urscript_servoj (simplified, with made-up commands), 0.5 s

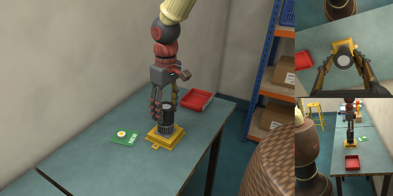R joints -18 7 38 104 0 30 6, 473 144 112, 0 0 -100, -21 98 0, 68. Torso joints 247. Camera -47 497 567, 74 -41 -54, -50 -86 -4
servoj([-0.3140, 0.1269, 0.6636, 1.8219, -0.0032, 0.5255, 0.1020])
rq_move(124)
set_torso([0.247])

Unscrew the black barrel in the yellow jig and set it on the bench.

servoj([-0.3124, 0.1304, 0.6638, 1.8165, -0.0023, 0.5322, 1.1602])
